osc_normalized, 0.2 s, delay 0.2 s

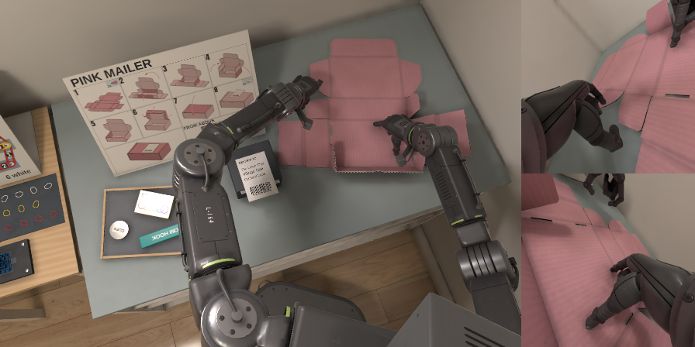R 622 -36 810, 0 0 -100, 71 70 0, 61, tips 13 -11 103, 13 90 104, 5 37 62, -8 34 56, -18 33 50. L 665 193 838, 13 -6 -99, -91 40 -15, 27, tips 13 -12 91, 13 -67 91, 5 -36 62, -8 -34 56, -18 -33 50. Base. Camera 110 186 1888, 29 7 -95, 26 -97 0

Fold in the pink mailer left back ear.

[0.000, 0.000, 0.000, 0.000, 0.000, 0.000, -0.15, 0.000, 0.000, 0.000, 0.004, -0.009, 0.005, 0.000, 0.000, 0.000, 0.000, 0.000, 0.000, 0.000, 0.000, 0.000, 0.008, -0.010, -0.043, 0.000, 0.000, 0.000, 0.34, 0.000, 0.000, 0.000, 0.000, 0.000, 0.000, 0.000, 0.000, 0.000, 0.000, 0.000, 0.000, 0.000, 0.000, 0.000, 0.000, 0.000, 0.000]
